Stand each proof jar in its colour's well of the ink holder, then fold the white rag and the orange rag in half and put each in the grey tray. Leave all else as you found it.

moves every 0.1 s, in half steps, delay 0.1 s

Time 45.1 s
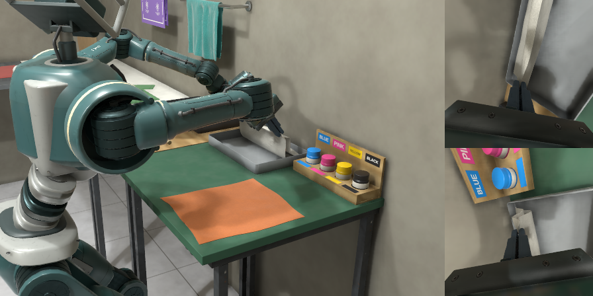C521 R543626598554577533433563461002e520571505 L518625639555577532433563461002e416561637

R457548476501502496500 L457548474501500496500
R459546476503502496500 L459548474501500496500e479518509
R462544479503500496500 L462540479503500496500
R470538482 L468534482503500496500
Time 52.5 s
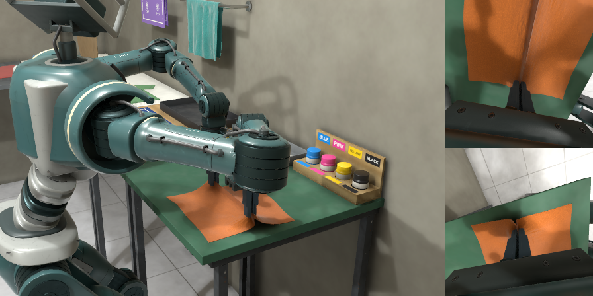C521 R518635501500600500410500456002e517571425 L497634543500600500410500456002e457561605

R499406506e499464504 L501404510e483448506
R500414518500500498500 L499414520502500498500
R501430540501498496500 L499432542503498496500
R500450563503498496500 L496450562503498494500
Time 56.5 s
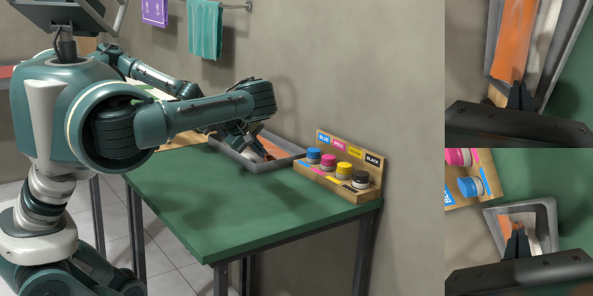C521 R531639591558574534436567462002e520571504 L506638632558574534436567462002e408574641

R492508497e497494504 L492508497
R498504498e497492504
Re500496498
hold
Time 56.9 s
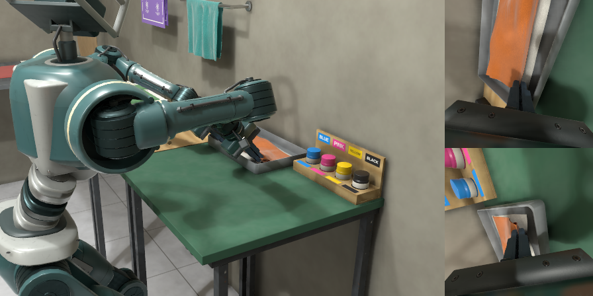C521 R530640590558574534436567462002e520570505 L505640631558574534436567462002e407575641

hold
L500500500
R502500500500500500518 L500500500500500500518
R504498501 L502498500
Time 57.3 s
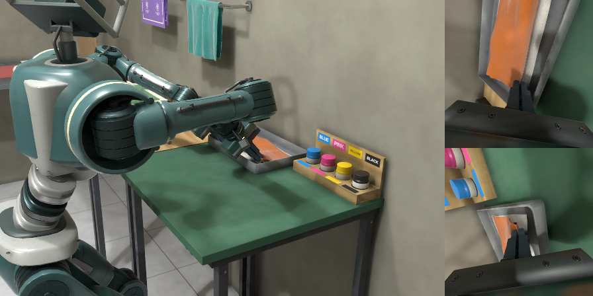C521 R530640590557574534436567462012e520570505 L505639631558574534436567462009e407575641

R506494503 L506496503
R505494505 L506494503
R504494503 L502496500
R496490499 L498490498
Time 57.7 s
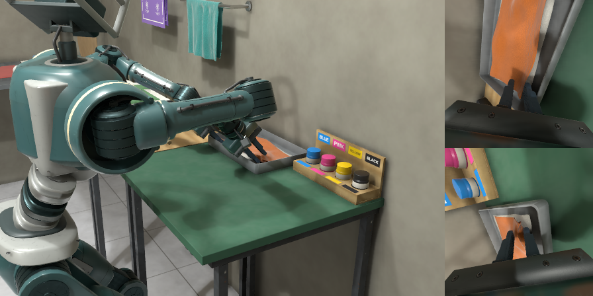C521 R531639591557575534436567462020e520570505 L506638632557574534436567462020e407574641

R491482495 L493484495
R481470489 L481472489
R472458484 L472458484
R460446479 L462444479e467472504
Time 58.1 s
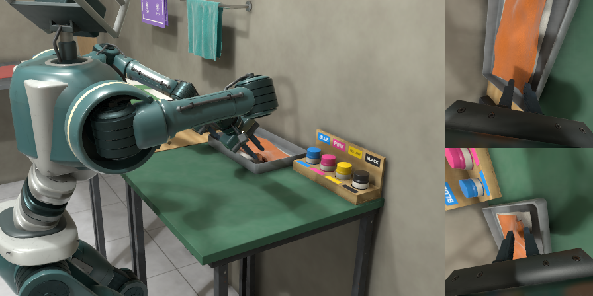C521 R526632588557574534436567462020e520566503 L501631629558574534436567462020e404572641

R451436473500500500540 L455436474500500500540e459468505
R442432466500500500540 L444432468500500500540e451470504
R436436463500500500540 L434436463500500500540
R434448463500500500539 L434446463500500500540
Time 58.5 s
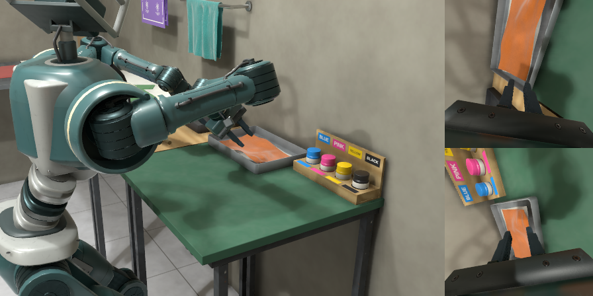C521 R514618581557574535436567462045e520557500 L489618622558574534436567462025e394566642

R440458466 L440458466500500500540
R455472474 L455472474500500500540
R472484482 L472484484
R487492492 L487494492
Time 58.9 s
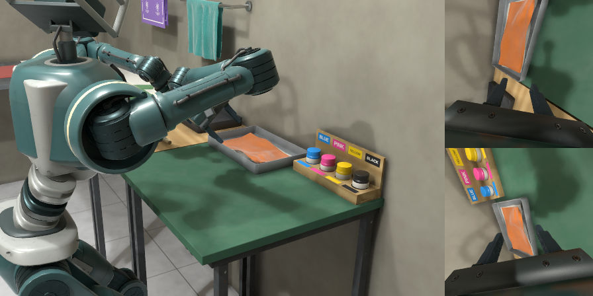C521 R505613576557574534436567462070e519552499 L480612617558574534436567462061e387565641

L496498497
hold
hold
hold
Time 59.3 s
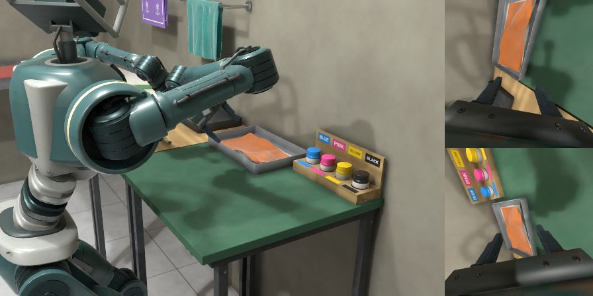C521 R505613576557574534436567462070e519552499 L480612617558574534436567462069e386565641

hold
hold
hold
hold
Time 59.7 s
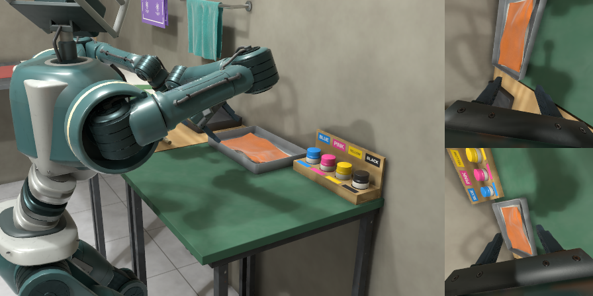C521 R505613576557574534436567462070e519552499 L480612617558574534436567462069e387565641

hold
hold
hold
hold
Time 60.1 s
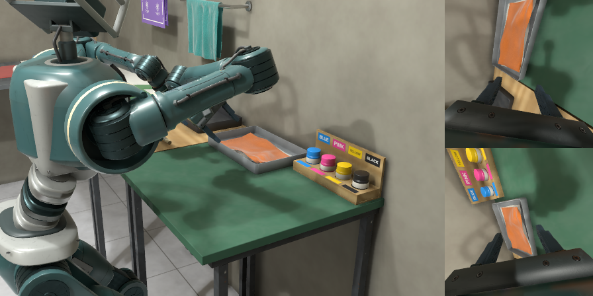C521 R505613576557574534436567462070e519552499 L480612617558574534436567462069e387565641

done
